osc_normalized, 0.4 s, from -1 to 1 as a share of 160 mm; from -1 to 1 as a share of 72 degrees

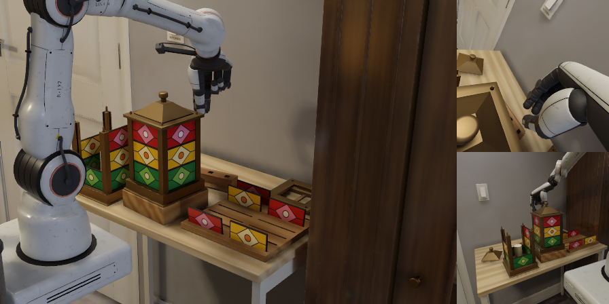R 601 103 253, 5 6 -100, 75 66 8, 9, tips 21 51 176, 33 82 178, 9 82 178, -14 57 94, -30 56 84. Base. Camera -649 -1172 850, 68 63 -38, 69 -73 1

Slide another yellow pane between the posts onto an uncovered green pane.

[-0.200, -0.635, -0.233, 0.006, -0.002, -0.178, 0.86, 0.000, 0.000, 0.000, 0.000, 0.000, 0.000, 0.000, 0.000, 0.000, 0.000, 0.000, 0.000, 0.000, 0.000, 0.000, 0.000, 0.000, 0.000]
